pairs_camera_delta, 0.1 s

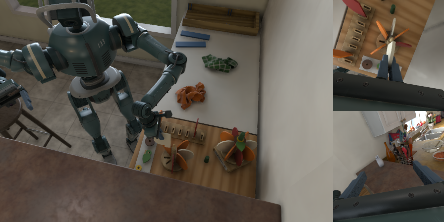R -484 17 728, 58 71 -40, -81 55 -20, 110. L -23 114 1056, 35 57 74, -11 81 -57, 5. Base. Camera 1967, 0 -58 -81

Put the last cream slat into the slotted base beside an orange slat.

R: position x=+0 y=-1 z=+0 | L: position x=-3 y=+32 z=+39 rotation rx=-0.3 ry=-0.1 rz=-0.2 grip=-5 | base forward=+0 left=+0 turn_left=+0.0
